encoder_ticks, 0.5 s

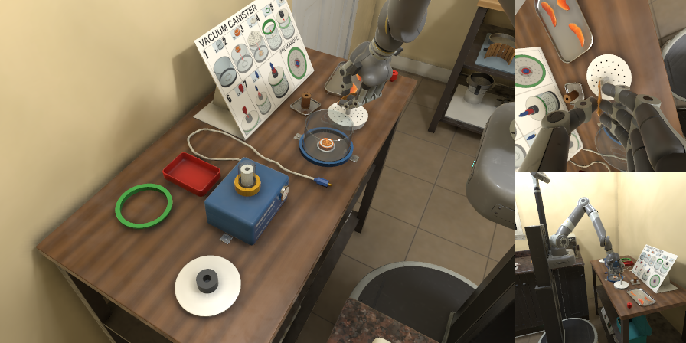R joints -35 42 -61 136 88 36 94, 496 -167 111, 33 -15 -93, -84 41 -36, 1, tips 0 -16 178, 30 11 178, 0 8 176, -30 11 178. Torso joints 856. Base. Camera 246 751 776, 35 -59 -73, -86 -51 0
1655,2525,1357,3592,3045,2454,3116,1,0,-16,178,30,11,178,0,8,176,-30,11,178,856,0,0,2048

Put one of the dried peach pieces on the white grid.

1646,2526,1358,3599,3059,2448,3115,0,0,-7,175,30,10,177,0,-5,170,-30,11,178,856,0,0,2048
